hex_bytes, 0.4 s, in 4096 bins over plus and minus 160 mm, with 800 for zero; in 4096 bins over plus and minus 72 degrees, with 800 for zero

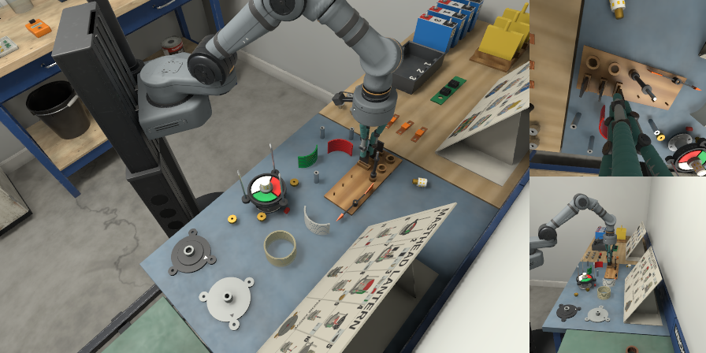R 194 751 655, 0 100 0, 26 0 -97, 8. Base. Camera 1667, -9 78 61, 99 12 0

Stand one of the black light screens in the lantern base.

48E89D5F7800800800FFA800800800
